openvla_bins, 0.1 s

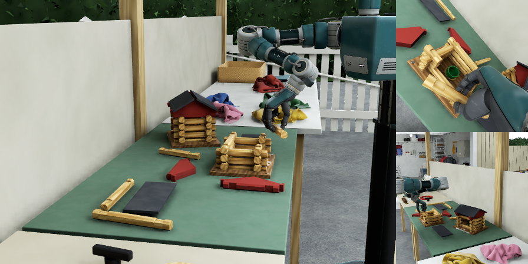R 276 -15 1752, 3 97 23, -100 5 -8, 17, tips 15 29 124, 24 61 126, 6 62 125, -10 42 56, -22 42 51. Base. Camera 524, -1 -97 -23

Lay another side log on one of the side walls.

119 128 120 127 101 122 6 128 128 128 128 128 128 128 128 128 128 128 128 128 128 128 128 128 128
